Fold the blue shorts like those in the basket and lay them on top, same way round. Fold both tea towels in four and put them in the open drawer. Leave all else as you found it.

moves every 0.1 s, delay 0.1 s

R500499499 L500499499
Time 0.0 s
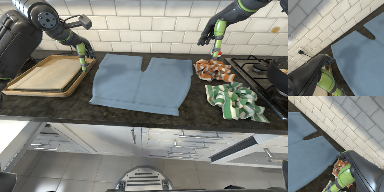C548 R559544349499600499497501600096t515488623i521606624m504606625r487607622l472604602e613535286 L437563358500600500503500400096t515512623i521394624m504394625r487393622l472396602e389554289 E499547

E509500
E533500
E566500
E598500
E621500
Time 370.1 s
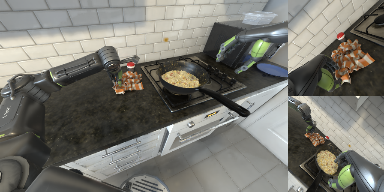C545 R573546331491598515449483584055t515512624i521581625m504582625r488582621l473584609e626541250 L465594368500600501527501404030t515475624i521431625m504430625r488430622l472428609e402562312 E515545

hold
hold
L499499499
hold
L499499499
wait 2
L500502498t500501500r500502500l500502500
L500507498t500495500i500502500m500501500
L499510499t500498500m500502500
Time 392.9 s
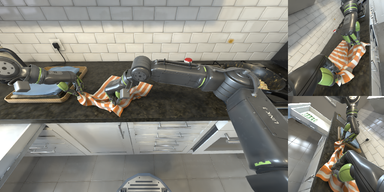C545 R468594328492600502404492525000t513540624i522548625m502549625r488547621l472549609e570554312 L423586338513599511428517433000t515463625i522449626m502449626r488453622l472450610e368559251 E500545

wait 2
R504491501501504501500 L502494499
R507483503501507502500 L503490498
R509479503501508502500 L503487498
R509479503501508502500 L503487498
R508478503501508503500 L504487498
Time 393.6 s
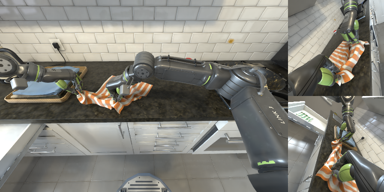C545 R470588330490599504406489533000t514540624i522549625m502549625r488547621l472549609e573551312 L424583338513599512428517433000t515463625i522449626m502449626r488453622l472450610e369558252 E500545

R509478503501509503500 L504485498500501500500
R509477502501510502500 L504483498
R510476502501510502500 L504482498
R511474501501509502500 L505481498501500500500
R511473500502509503500e508482494 L506479497
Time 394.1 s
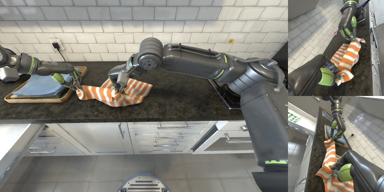C545 R474576332487599508414485549000t514540624i522549625m502549625r488547621l472549609e577544310 L425575338513598511428517433000t515463625i522449626m502449626r488453622l472450610e369557255 E500545

R512473499502507503500 L506477496502500499500
R513471498502505503500 L506475496503499497500
R513470498503504503500 L508472496503498497500e501493501
R514469498503504503500 L509469495503498497500
R515468498503504504500 L510467495503498497500
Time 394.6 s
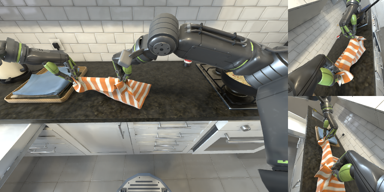C545 R480561333482597514422478558000t514541624i522549625m502549625r488547621l472549609e583536306 L429563336516597516429522433000t515463625i522449626m502449626r488453622l472450610e370556257 E500545

R515468498503505504500 L510467495503498497500
R514468498503505503500 L510466495503498497500
R513467498503504503500 L509465495503499497500
R513467498503504504500 L508465494503499497500
R512467497503505504500m503490495 L508465494504498497500
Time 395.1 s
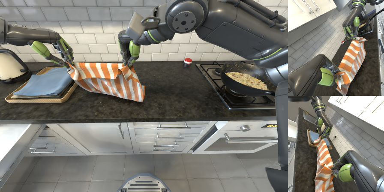C545 R487544332477595521428469563000t514541624i522549625m502549625r488547621l472549609e588530302 L434545335521595522433530432000t515463625i522449626m502449626r488453622l472450610e371552261 E500545

R511468497502504503500 L508467495504498497500m503512494e504490507
R510468497502502503500e503487491 L507468495503499497500e505488507
R509468497503501503500m498488493 L507469495502499497500
R509469497503501502500 L507469495503499498500
R509471497503502502500 L506471495503499498500
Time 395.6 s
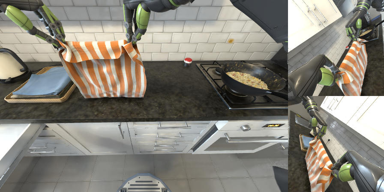C545 R492526332473592527434462565000t514541624i522549625m506551627r488547621l472549609e591523298 L437526333526592528437538432000t516463625i522449626m509449626r488453622l472450610e374545266 E500545

R508472496503502503500 L506473495503500498500
R507473496503501503500 L506473496503500498500
R507475496502501502500 L505474496503499498500
R506476497502501502500 L505475496502499498500
R505476497502501502500t506532483 L505476496502499498500
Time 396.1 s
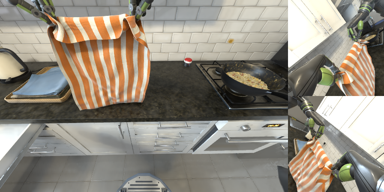C545 R495511331470590532438456565000t513542624i522549625m502549625r488546621l472549609e591518295 L440511331530590533439544434000t516463625i522449626m509449626r488453622l472450610e378540271 E500545

R505477497502501502500m502493496 L505478496502500498500
R505478496502501502500e500490493 L504478495502500498500
R505479496502501502500 L504478495502499498500
R505480496502502502500 L504480496502499499500e505488501
R503488497 L503488498502500499500
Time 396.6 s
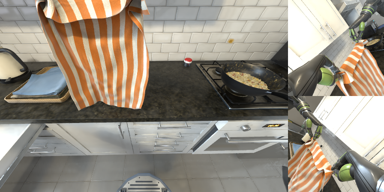C545 R497499330467587536441451564000t513543623i522549625m504547625r488546621l472549609e590513292 L442499330533587536442549435000t516463625i522449626m509449626r488453622l472450610e381534274 E500545

R501495498501500501500 L502495499
hold
R501500500
hold
hold
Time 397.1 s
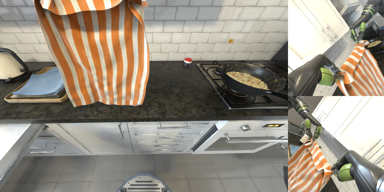C545 R498496330466587537442450564000t513543623i522549625m504547625r488546621l472549609e589512291 L442496330534586537443550436000t516463625i522449626m509449626r488453622l472450610e382532274 E500545

R502499497 L502499497
L503499497
R502499498
hold
hold
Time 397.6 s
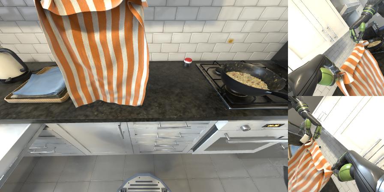C545 R498496330466586537442450564000t513543623i522549625m504547625r488546621l472549609e590512291 L443496329534586538443550436000t516463625i522449626m509449626r488453622l472450610e382532274 E500545

L501499499
hold
hold
hold
hold
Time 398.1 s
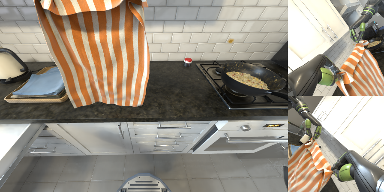C545 R498496330466586537442450564000t513543623i522549625m504547625r488546621l472549609e590512291 L443496329534586537442550436000t516463625i522449626m509449626r488453622l472450610e382532274 E500545

hold
hold
hold
hold
hold
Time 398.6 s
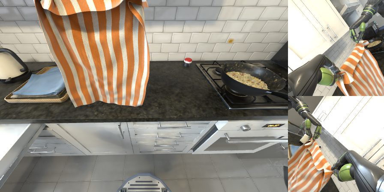C545 R498496330466586537442450564000t513543623i522549625m504547625r488546621l472549609e590512291 L443496329534586537442550436000t516463625i522449626m509449626r488453622l472450610e382532274 E500545

hold
hold
R502503500 L502504500
R502506502500499500500 L501510501
R502507503 L501512502500501500500
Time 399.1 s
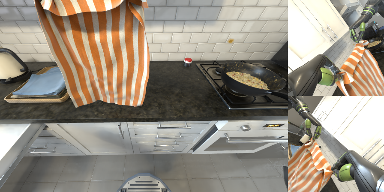C545 R498497330466586537442450564000t513543623i522549625m504547625r488546621l472549609e590513291 L443497330534586537442550436000t516463625i522449626m509449626r488453622l472450610e381532274 E500545

R502507503500499500500 L501511503500502500500
R502508504500499500500 L501512504
R502509504500499500500 L501512505500501500500
R502509504500499500500 L501512505500501500500
R502509506500498500500 L501513505
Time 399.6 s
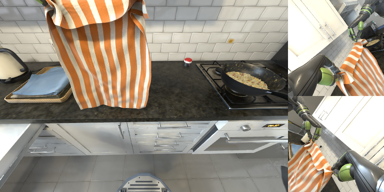C545 R498502332466587536440450563000t513543623i522548625m504547625r488546621l472549609e591516293 L443505332534586537441550437000t516463625i522449626m509449626r488453622l472450610e379537273 E500545

R502510507 L501513507500502500500
R502510508500499501500 L500513508
R501510509 L500512509
R501510510500499500500 L501512510500501501500
R502511511 L501512511
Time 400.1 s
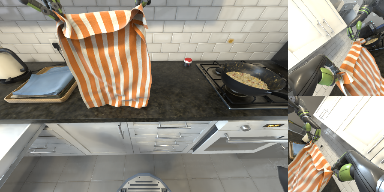C545 R498508338464587535439450561000t512543623i522548625m504547625r488546621l472549609e593522295 L442513337535587535440550438000t516463625i522449626m509449626r488453622l472450610e378543273 E500545

R502511513 L501512513500500500500
R502511515 L501511515
R501510516 L502511516
R501510517 L502510516e502503504
R501510516 L501510516e502503504
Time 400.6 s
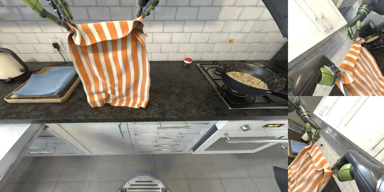C545 R498514345464587535438450561000t512543623i522548625m504547625r488546621l472549609e593526298 L442520345535587535439550438000t516463625i522449626m509449626r488453622l472450610e378545275 E500545

R501510515 L501509515e502504504
R502509515 L501509515501501500500
R502509514501499500500 L501508514
R501508513501498500500 L501508514500501500500
R501508513e498505503 L501508513500501500500
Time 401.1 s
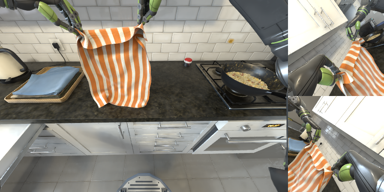C545 R498520354464587535438450560000t512543623i522548625m504547625r488546621l472549609e592531300 L442526354536586535438550439000t516463625i522449626m509449626r488453622l472450610e380547277 E500545

R501507512500499501500m501492495 L502507512500501500500
R502506511500499501500 L501506511500501500500
R502507511500499500500 L501506511500501500500
R501506511500499500500 L502506510501501500500
R501505510500499500500 L501505510501501500500
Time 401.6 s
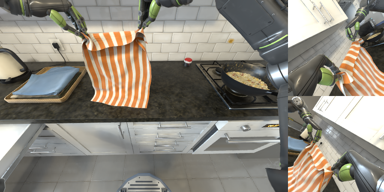C545 R498525362463587534436450559000t512544623i522549625m502546624r488546621l472549609e590534302 L442530361537587534437550440000t516463625i522449626m509449626r488453622l472450610e382549281 E500545

R502505509 L500504510
R501504508500499500500 L501504508500501501500
R501502504 L502502504
hold
hold
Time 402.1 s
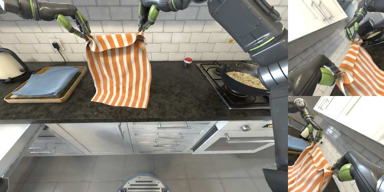C546 R498528367463587533435450558000t512544623i522548625m502547624r488546621l472549609e588536303 L442533366537587534436550442000t516463625i522449626m509449626r488453622l472450610e385550284 E500545

hold
R502499499
hold
hold
L501498500
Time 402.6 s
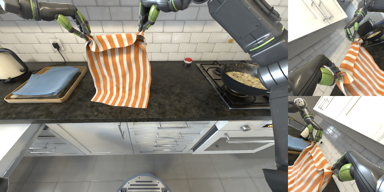C545 R498528367463587533435450558000t512544623i522548625m502547624r488546621l472549609e588536303 L442533366537587534436550442000t516463625i522449626m509449626r488453622l472450610e385550284 E500545

hold
hold
hold
hold
hold
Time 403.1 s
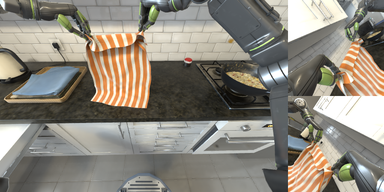C546 R498528367463587533435450558000t512544623i522548625m502547624r488546621l472549609e588536303 L442533367537587534436550442000t516463625i522449626m509449626r488453622l472450610e385550284 E500545

hold
hold
hold
hold
hold
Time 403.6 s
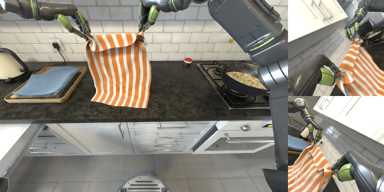C546 R498528367463587533435450558000t512544623i522548625m502547624r488546621l472549609e588536303 L442533367537587534436550442000t516463625i522449626m509449626r488453622l472450610e385550284 E500545

hold
R501502502 L501502503
R501506506 L502505508
R501509509500501500500 L503507511500499500500
R502508509 L503507511
R502508509 L502508511500499500500
R502509509 L502508511500499500500
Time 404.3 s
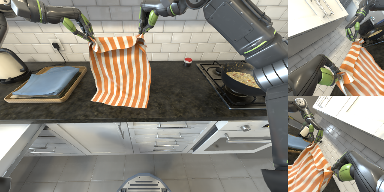C546 R498532371463587533436450558000t512544623i522549625m502547624r488546621l472549609e588538304 L442536371536587534436550441000t516463625i522449626m509449626r488453622l472450610e387551286 E500545

R501510509501501500500 L502509513500499500500
R501510510 L503509513501499500500
R502512511500501501500 L503510514501498500500
R502512511 L502511515500498500500
R502512512500501500500 L502512516e508501507
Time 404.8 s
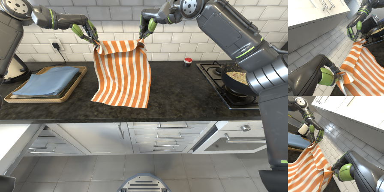C546 R498538377463587534436450559000t512544623i522549625m502547624r488546621l472549609e586542306 L443542379536586535438550440000t516463625i522449626m509449626r488453622l472450610e390553290 E500545

R502513513 L503512516500499500500
R502514513500501500500 L503512516501498500500
R502514512 L503513516
R502514512 L502512516
R502513512 L503513515500499500500
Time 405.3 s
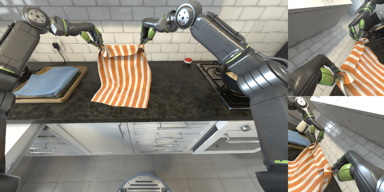C546 R499546384464587534437450560000t512544623i522549625m502547624r488546621l472549609e584547307 L444550389535586536439550438000t516463625i522449626m509449626r488453622l472450610e394555294 E500545

R502513512e493506503 L503513515
R502512511e493506503 L503512514
R502512511e494506502 L502511513501499500500
R502511510 L502510512
R502512509 L502511511500499501500
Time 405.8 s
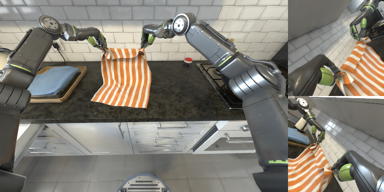C546 R499554392464587534437450560000t512544623i522549625m502547624r488546621l472549609e580550309 L445557398535586536440550438000t516463625i522449626m509449626r488453622l472450610e400557298 E500545

R502510508 L502511511
R501509507 L502509510500499500500
R502509507 L502508508
R502508507 L501508508
R501507506 L502507507
